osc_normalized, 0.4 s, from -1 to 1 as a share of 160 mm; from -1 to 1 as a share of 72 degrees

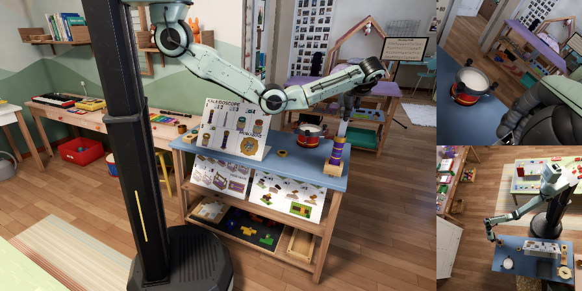R 799 -11 293, 3 7 -100, 48 87 8, 7, tips 19 42 148, 31 68 150, 8 69 149, -14 52 67. Base. Camera 109 -903 665, 12 88 -46, 99 -15 -2

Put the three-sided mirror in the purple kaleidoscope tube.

[0.014, 0.022, -0.355, -0.015, 0.011, 0.000, 1.00, 0.000, 0.000, 0.000, 0.000, 0.000, 0.000, 0.000, 0.000, 0.000, 0.000, 0.000, 0.000, 0.000, 0.000, 0.000]
